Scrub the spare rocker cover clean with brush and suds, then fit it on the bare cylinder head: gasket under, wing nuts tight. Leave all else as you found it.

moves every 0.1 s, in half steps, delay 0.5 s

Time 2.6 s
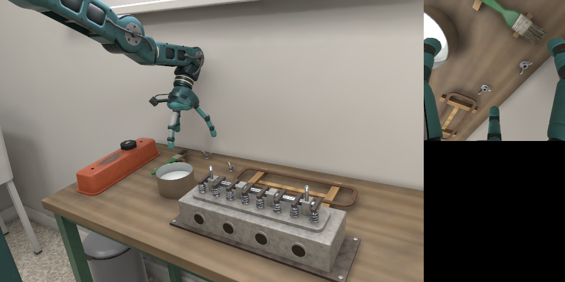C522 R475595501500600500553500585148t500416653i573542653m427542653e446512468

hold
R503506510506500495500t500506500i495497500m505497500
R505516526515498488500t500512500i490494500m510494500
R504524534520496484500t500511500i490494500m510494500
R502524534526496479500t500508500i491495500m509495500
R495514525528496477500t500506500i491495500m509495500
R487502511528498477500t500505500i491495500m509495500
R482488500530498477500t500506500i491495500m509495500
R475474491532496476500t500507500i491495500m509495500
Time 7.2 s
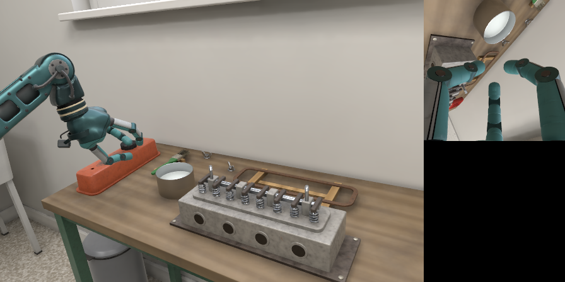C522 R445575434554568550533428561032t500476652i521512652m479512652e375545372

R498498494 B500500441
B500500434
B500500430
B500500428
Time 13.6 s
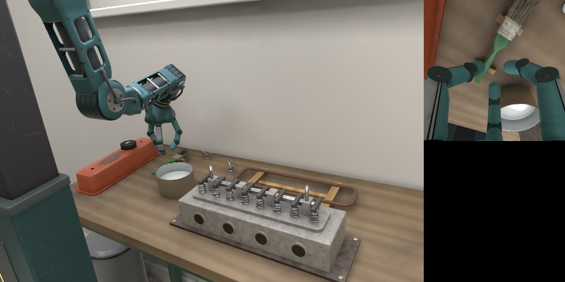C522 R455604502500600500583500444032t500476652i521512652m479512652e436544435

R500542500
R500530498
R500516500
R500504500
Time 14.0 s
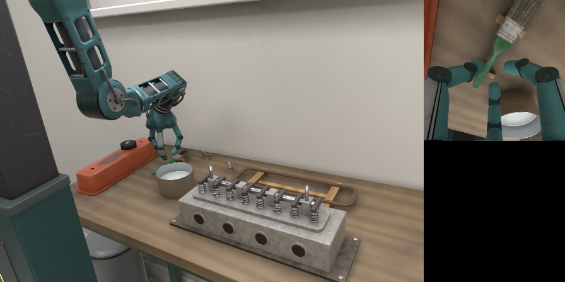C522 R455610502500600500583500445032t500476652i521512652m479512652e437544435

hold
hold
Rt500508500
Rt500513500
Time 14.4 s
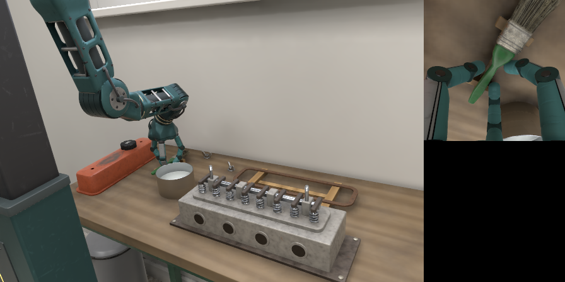C522 R456619502500600501583500444031t500476652i521512652m480512652e438544437

Rt500514499
Rt500515497
Rt500517495i499500500
Rt500519494m501500500
Rt500522490i498499500
Rt500526485
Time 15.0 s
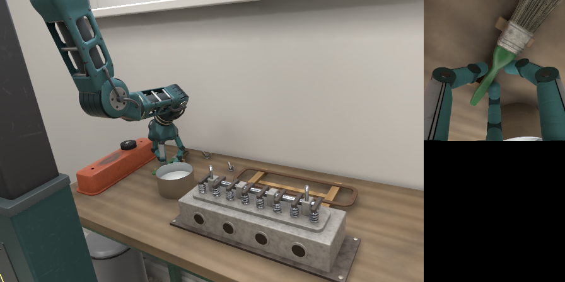C522 R456619502500600501583500445026t500484653i521512652m479512652e438544437

Rt500530480i497499499m502499499
hold
hold
hold
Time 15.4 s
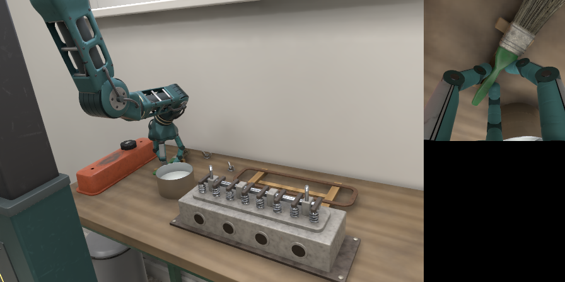C522 R456618502500600501583501445025t500487655i522513653m479512653e438544437

R500492498
R500480498
R500462500
R500452500
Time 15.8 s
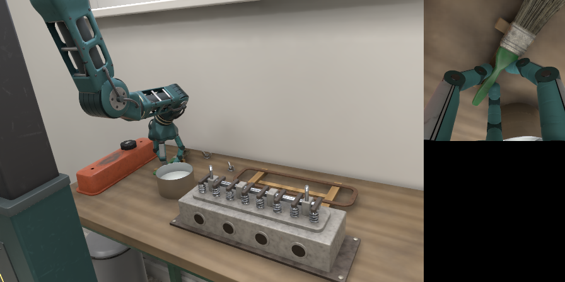C522 R456619502500600501583501445025t500488654i522513653m478512652e438544437

R500454500
R500462500
R500478502
hold
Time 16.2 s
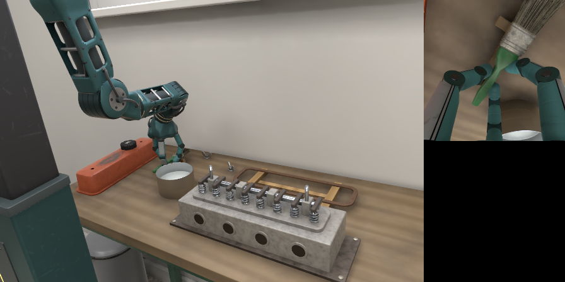C522 R455616502500600501583500445026t500488654i522513653m478513652e437544436

hold
hold
R500478498498504502500
R501454492494510506500
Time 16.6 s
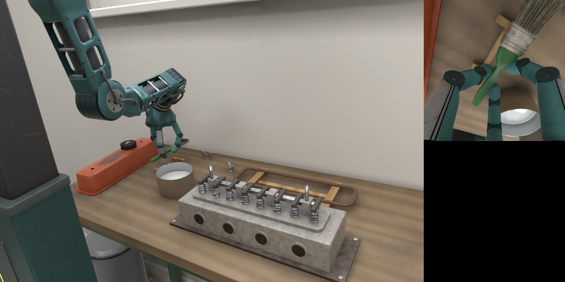C522 R455606502500600501583500445026t500488654i522513653m478513652e436544435

R500442478489526517500
R499440464482540527500
R500442452478548534500
R500448444476550534500
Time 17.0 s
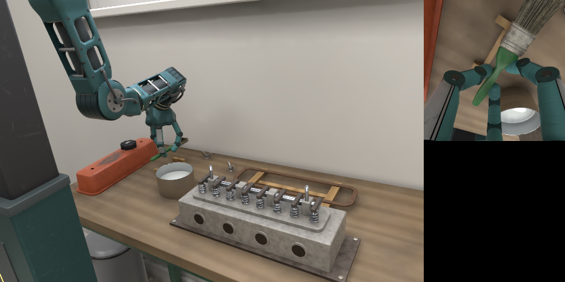C522 R455606502500600500583500444026t500488654i522513653m478513652e436544435

R497456438477548536500
R497462438481548538500
R498468440483550537500
R496472440485550537500
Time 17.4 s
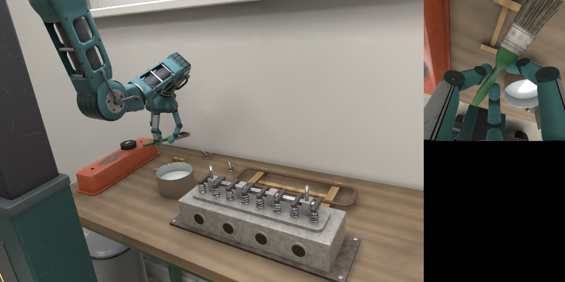C522 R455591494480598491564506423026t500488654i522513653m478513652e438544434

R496476440485546539500
R498486442485542541500
R499506456488530533500
R498522472491514521500
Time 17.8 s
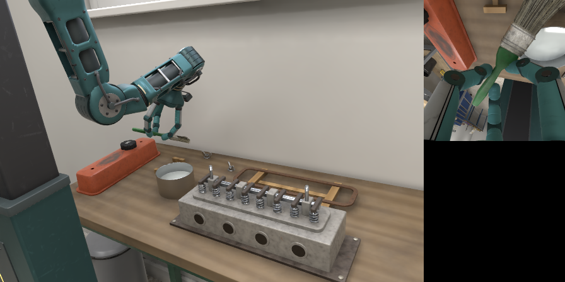C522 R454583482453588490533507406025t500488654i522513653m478513652e437544430

R499518488495504510500
hold
R500500500500500498500
hold
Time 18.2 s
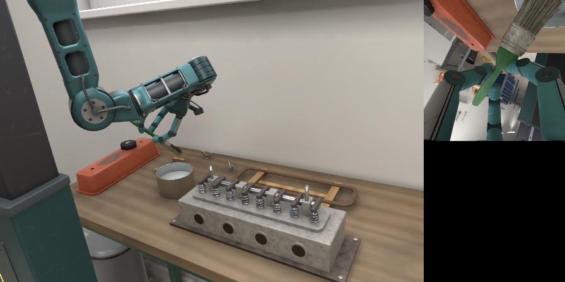C522 R453579470428569502498501400025t500488654i522513653m478513652e434545425

R500500500
R500504500
R502520500
R502538502
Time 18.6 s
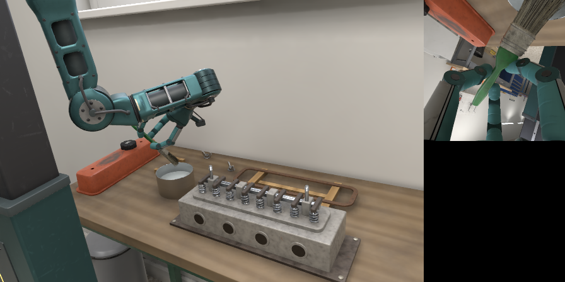C522 R452581467423564503494498400025t500488654i522513653m478513652e434545424

R502550502
R502556500500500500500
R502548500
R500534500
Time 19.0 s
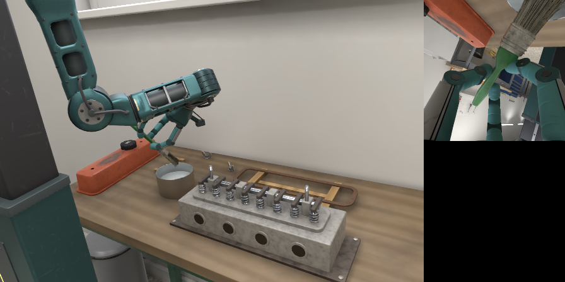C522 R452582467424565503494498400025t500488654i522513653m478513652e433545424

R500518500
hold
R500492500
R500482500
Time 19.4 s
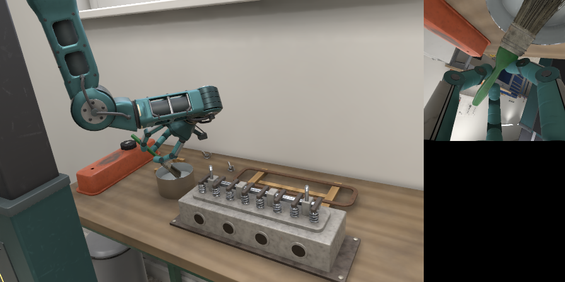C522 R452593467423564503494498400025t500488654i522513653m478513652e435545425

R500472500
R500464500
R500460500
R498462500
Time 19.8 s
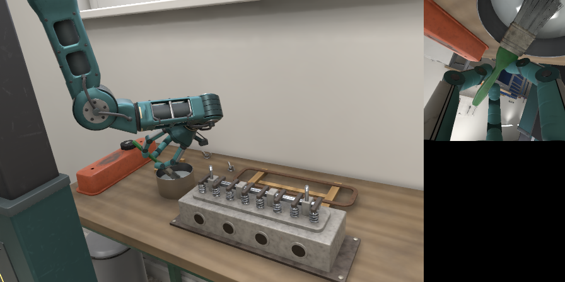C522 R453596467424564503494498400025t500488654i522513653m478513652e436545425

R498470500
R500478500
R502488500
R502494500
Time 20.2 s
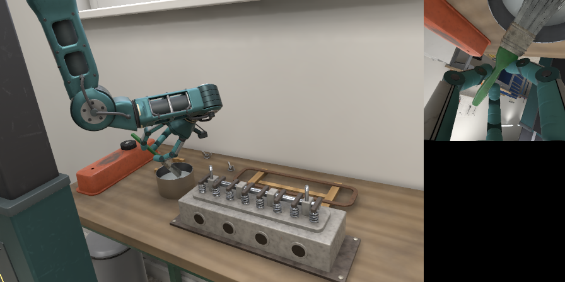C522 R453589467424565503494498400025t500488654i522513653m478513652e434545424

R500498500
hold
hold
R488486503500494500500
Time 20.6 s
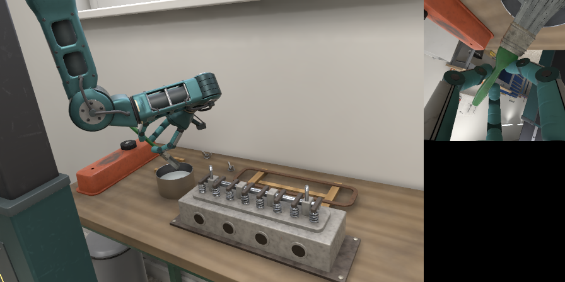C522 R453584467424565503494498400025t500488654i522513653m478513652e434545424

R473474508498486500500
R453478515498476500500
R435486521498468500500
R425490520498464500500
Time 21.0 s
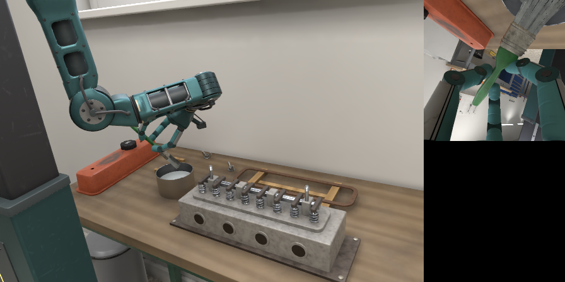C522 R453583467424564503494498400025t500488654i522513653m478513652e434545424

R425490518500462500500
R429492515500462502500
R429492513498462502500
R429494513498464502500
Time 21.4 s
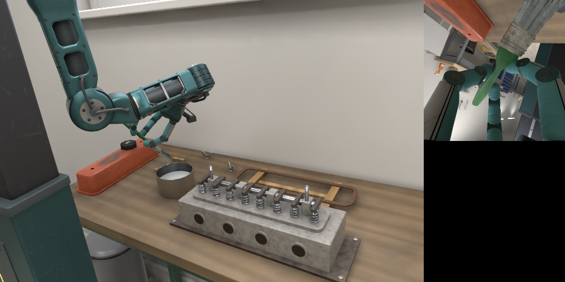C522 R445579470424565492508497400025t500488654i522513653m478513652e433545424

R427494513500464502500
R423496512500464500500
R421498512500464500500
R423500510500464502500
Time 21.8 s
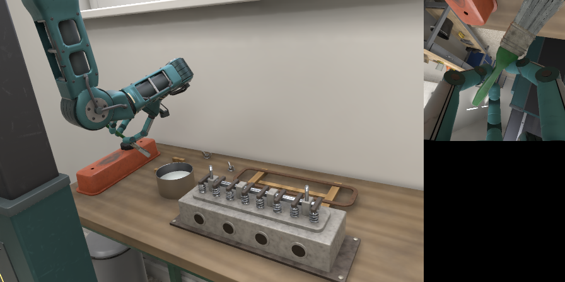C522 R429578473430564469537496407025t500488654i522513653m478513652e431545425

R426500509500462500500
R430504509500462500500
R436510509500466500500
R452522505500474500500
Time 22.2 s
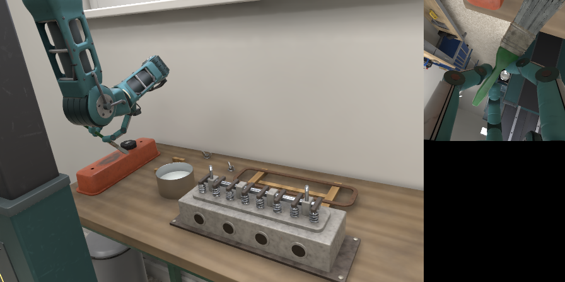C522 R412576474442564450562495421025t500488654i522513653m478513652e432545428

R470530502500482500500
R486520501
R498506500
hold
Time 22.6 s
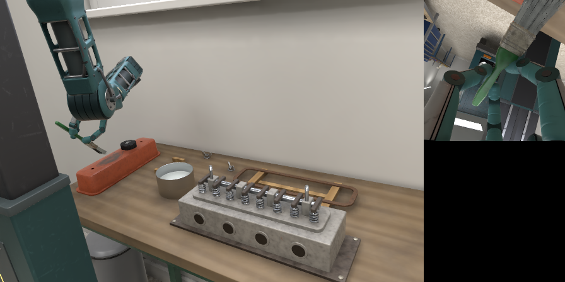C522 R397577476459564435582494443025t500488654i522513653m478513652e430544436

hold
R498516500
R496532500502500500500
R498534500
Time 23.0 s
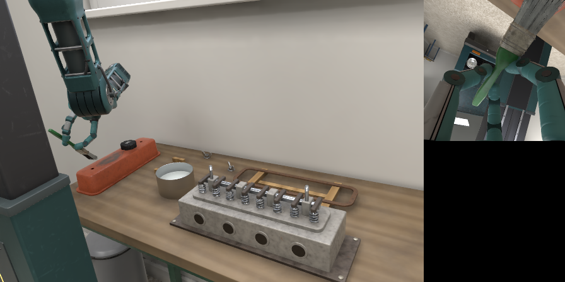C522 R391582476467564430588493452025t500488654i522513653m478513652e428543442

R504526506
R523514540
R546504579
R557502600
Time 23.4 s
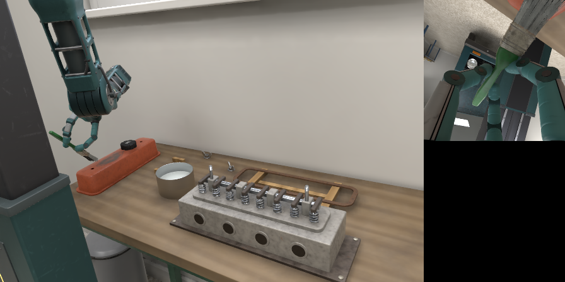C522 R391584476467564431588494452025t500488654i522513653m478513652e428543441

R557502594500502500500
R550502549505512508500
R536502493509520513500
R500502442507514510500
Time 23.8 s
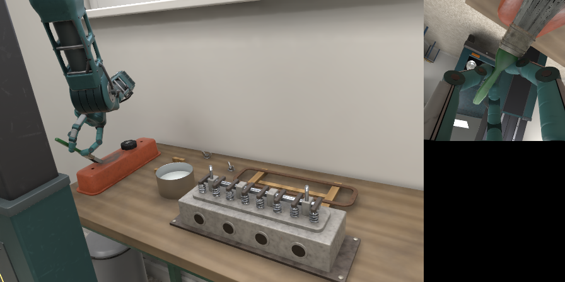C522 R394588481467565431588494452026t500488654i521512652m477513653e429542445

R461500409
R442500396
R439502406496498500500
R446502452492490495500
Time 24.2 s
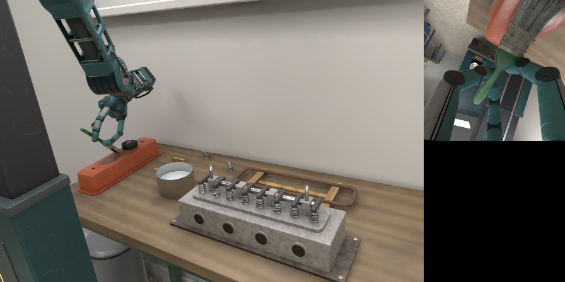C522 R406589496458565437584501445025t500488654i521512652m477513653e435537459

R462500501489482487500t500510495
R500500550491486491500t500516491
R536502584496494498500t500522486
R555500596t500529481
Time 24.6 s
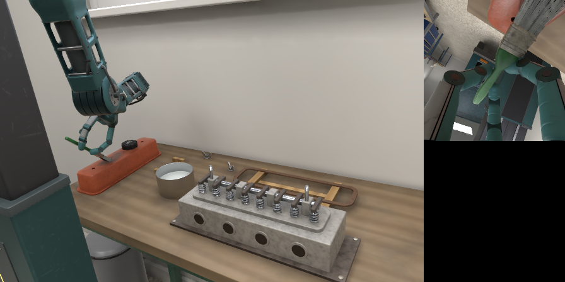C522 R398589478456565438583503444026t500488654i522512652m477513653e431543442

R557500588500502502500t500529480
R549502545505512508500t500529480
R535502491509520513500
R498502440507514510500
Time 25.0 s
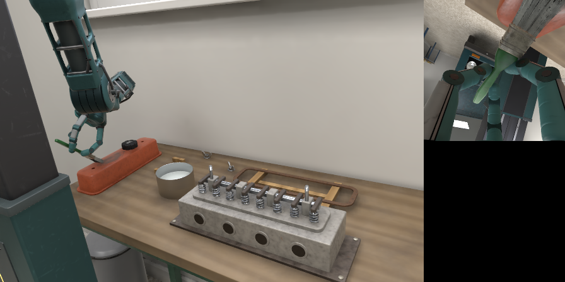C522 R394589482467565431587494452026t500487654i521512652m477513653e429542445

R461502409
R440502396
R439502404496498500500
R446502448492490495500
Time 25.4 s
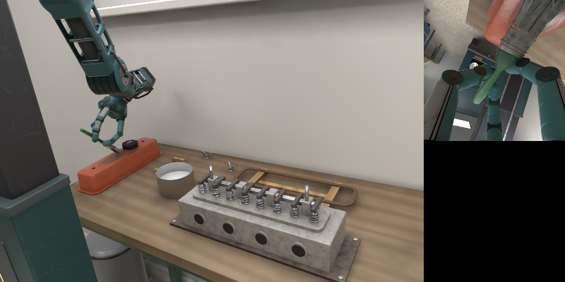C522 R406589496460565435585499447026t500488653i522512652m477513653e434535462

R462502499489482487500
R500500548491486491500
R536500584496494498500
R555502596
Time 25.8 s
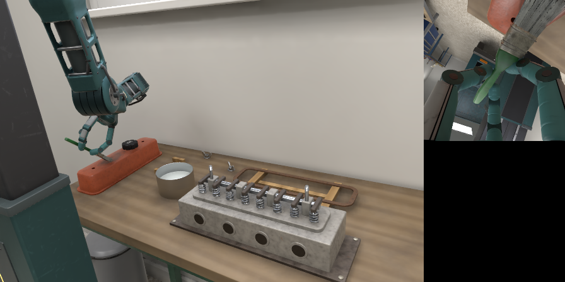C522 R398589478456566439583502444026t500488653i522512652m477513653e431543442

R557502588500502502500
R549502545505512508500
R535502491507520514500
R498502440505514512500
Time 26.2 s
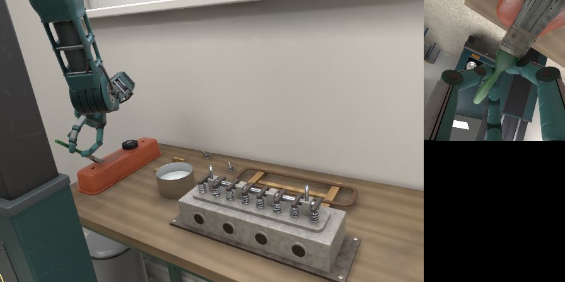C522 R394589481467565431587494452026t500488653i522513652m477513653e429542444

R459502409
R440502394
R439502402498498500500
R448502448493490492500
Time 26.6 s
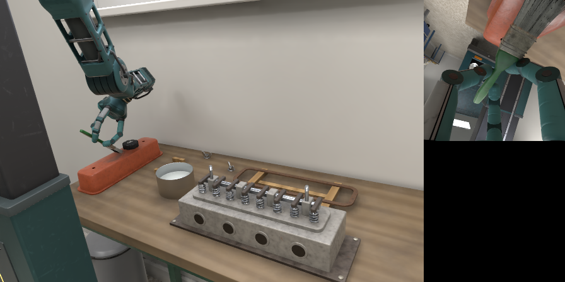C522 R405589496460565435585499447026t500488653i522512652m477513653e434536462

R462502499489482487500
R498502548489486491500
R536502584
R555500598
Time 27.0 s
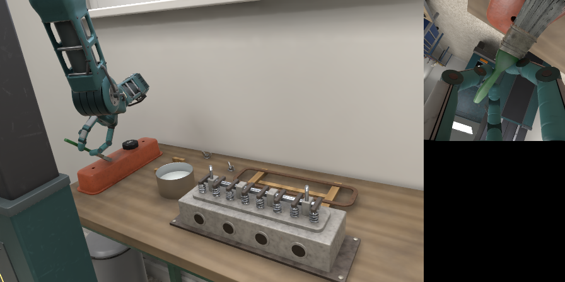C522 R398590478456565438583503444026t500488653i522512652m477513653e431543442

R557500588500502502500
R551502544505510510500
R537504491509518515500
R500504442507516512500
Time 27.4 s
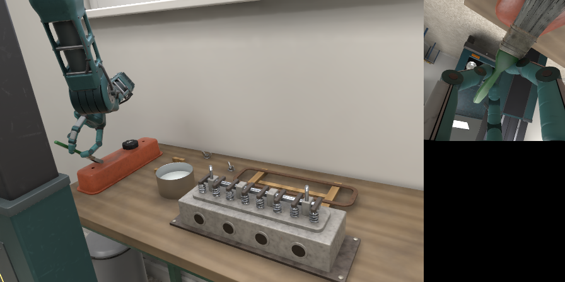C522 R394590481467565431587494452026t500488653i522512652m477513653e429542444

R461502409
R440502394
R439502402496498500500
R448502448491488493500
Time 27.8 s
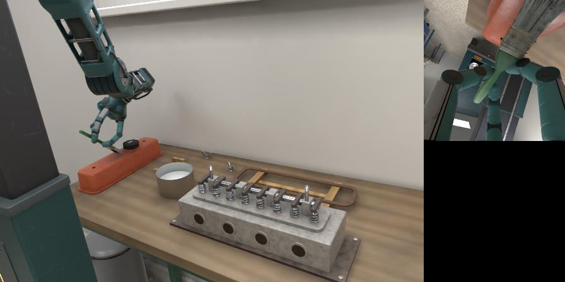C522 R405590496460565435585499447026t500488653i521512652m477513653e434536462

R462502501487480487500
R498500550491486491500
R536502584496496498500
R555502596
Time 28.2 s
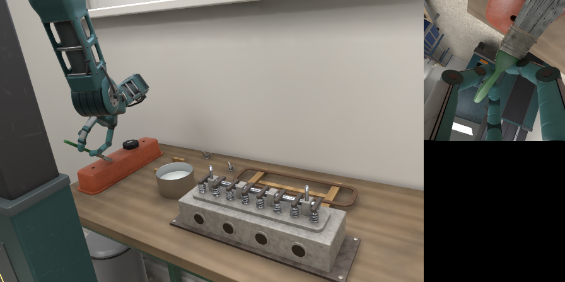C522 R396590475456566439583503444026t500488653i521512652m477513653e430544436

R559502588500502504500
R551502544505510510500
R538502493509520513500
R500504442507516512500
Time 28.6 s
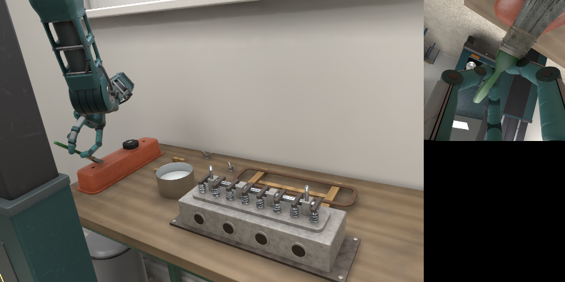C522 R394590481467565432588494452026t500488653i522512652m477513653e428542444

R463502408
R444502396
R441502404496498500500
R448504448491490493500
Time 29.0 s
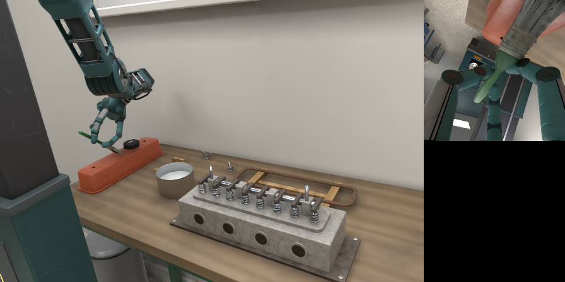C522 R405590495461565435585499448026t500488653i521512652m477513653e433536461

R459500493489482487500
R477478512491486493500
R495456510494494498500
R503446508
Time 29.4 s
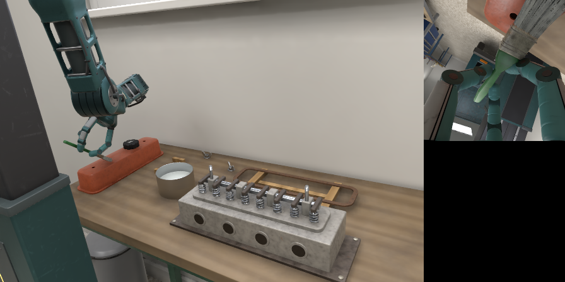C522 R397590477456566439583503444026t500488653i521512652m477513653e431543441

R504448506
R504468502
hold
hold
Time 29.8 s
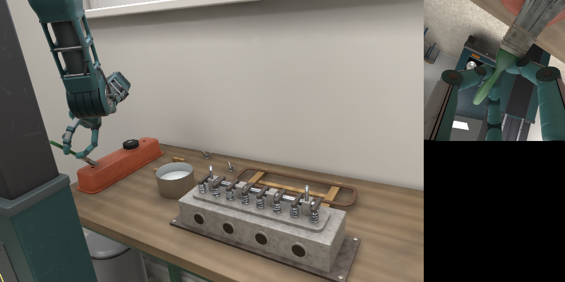C522 R391586475467565431588493452026t500488653i522513653m477513653e428543440

hold
hold
R516496505506502498500
R535496513514502495500
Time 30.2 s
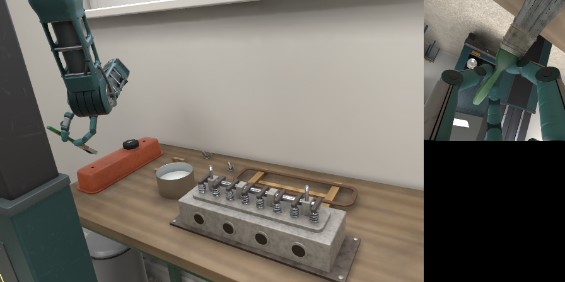C522 R392578476467565431588494452026t500488653i522513653m477513653e428543442

R556510524521502490500
R575524533527504488500
R583532536527506488500
R585536536525506486500
